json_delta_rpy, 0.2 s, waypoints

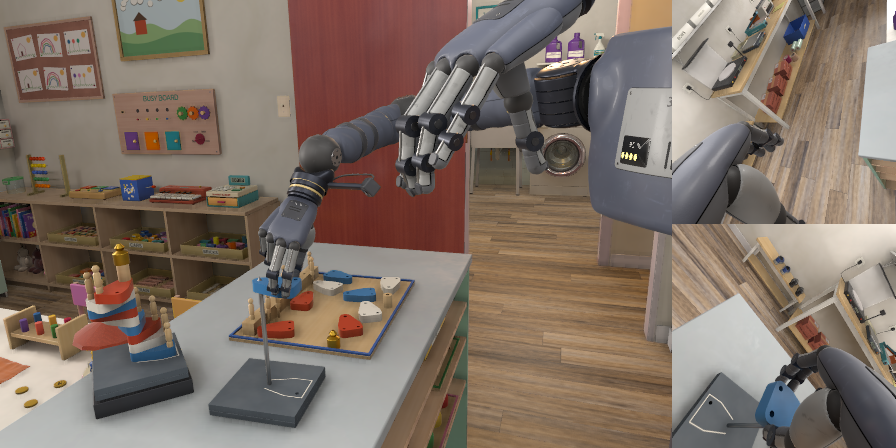R 586 -263 221, 20 -14 -97, 59 81 0, 44, tips 15 18 124, 24 76 125, 6 77 125, -10 42 56, -22 42 51. L 520 178 465, 0 0 -100, -100 0 0, 96, tips 15 12 123, 21 -106 124, 4 -106 125, -13 -107 122, -28 -104 102. Base. Camera 760 546 541, -30 -92 -26, -95 32 -5

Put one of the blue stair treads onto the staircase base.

{"right": {"position": {"x": -0.6, "y": 0.6, "z": -5.2}, "grip": 0.30, "thumb": {"thumb_x": 4.8, "thumb_y": 43.4, "thumb_z": -16.2}, "index": {"index_x": -2.4, "index_y": -22.8, "index_z": -6.0}, "middle": {"middle_x": -0.6, "middle_y": -22.8, "middle_z": -8.0}, "ring": {"ring_x": -0.1, "ring_y": 0.2, "ring_z": -0.2}, "little": {"little_x": 0.3, "little_y": 0.0, "little_z": -0.1}}, "left": {"position": {"x": -0.3, "y": 0.4, "z": 0.1}, "rotation": {"roll": 0.0, "pitch": -0.1, "yaw": 0.0}}}
